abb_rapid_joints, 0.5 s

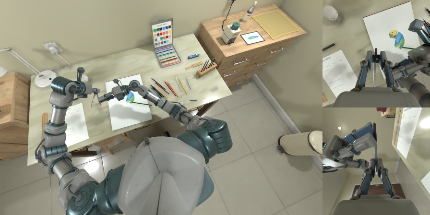R joints 36 2 -35 84 -84 55 25, 502 165 209, 3 100 -1, -1 -1 -100, 6. L joints 61 37 -42 104 -120 97 17, 568 176 224, 35 -22 -91, -51 -86 1, 21. Torso joints 333. Base. Camera 72 -22 860, 32 -16 -93, -45 -89 0
T_ROB_R: MoveAbsJ [35.9,2.3,-34.7,84.1,-84.5,54.7,25.4], vmax, fine, tool0;
T_ROB_R: g_MoveTo 6.0;
T_ROB_L: MoveAbsJ [60.8,36.5,-42.2,104.0,-119.5,96.7,17.4], vmax, fine, tool0;
T_ROB_L: g_MoveTo 20.9;
Set_torso [332.5];
Set_base [0.0,0.0,0.0];

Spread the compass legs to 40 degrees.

T_ROB_R: MoveAbsJ [41.2,1.6,-33.4,74.7,-75.7,66.3,18.7], vmax, fine, tool0;
T_ROB_R: g_MoveTo 0.5;
T_ROB_L: MoveAbsJ [61.0,36.8,-42.4,104.2,-119.6,96.7,16.3], vmax, fine, tool0;
T_ROB_L: g_MoveTo 0.1;
Set_base [0.0,0.1,0.0];
